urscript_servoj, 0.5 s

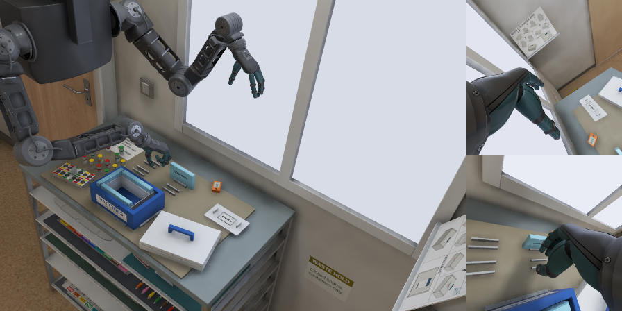R joints 31 12 -86 96 15 -53 29, 299 161 138, 0 0 -100, 48 88 0, 28, tips 15 25 124, 24 69 125, 6 69 125, -10 40 66. L joints 37 18 7 114 19 -114 1, 546 342 525, 0 0 -100, -100 0 0, 96, tips 15 12 123, 21 -106 124, 4 -106 125, -13 -107 122. Torso joints 681. Base. Camera 1332 -798 1270, -45 66 -60, 77 63 11
servoj([0.5396, 0.2061, -1.5048, 1.6742, 0.2615, -0.9266, 0.5016]) # right
rq_move(179) # right
set_thumb([0.015, 0.025, 0.124]) # right
set_index([0.024, 0.069, 0.125]) # right
set_middle([0.006, 0.069, 0.125]) # right
set_ring([-0.010, 0.040, 0.066]) # right
servoj([0.6389, 0.3080, 0.1294, 1.9860, 0.3368, -1.9974, 0.0101]) # left
rq_move(0) # left
set_thumb([0.015, 0.012, 0.123]) # left
set_index([0.021, -0.106, 0.124]) # left
set_middle([0.004, -0.106, 0.125]) # left
set_ring([-0.013, -0.107, 0.122]) # left
set_torso([0.681])
set_base([0.000, 0.000, 0.0000])

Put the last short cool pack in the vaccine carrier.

servoj([0.8085, -0.1138, -1.6212, 1.1055, 1.0907, -0.6732, -0.3731]) # right
set_middle([0.006, 0.068, 0.125]) # right
set_ring([-0.010, 0.041, 0.066]) # right
servoj([0.6374, 0.3070, 0.1300, 1.9873, 0.3375, -1.9985, 0.0109]) # left
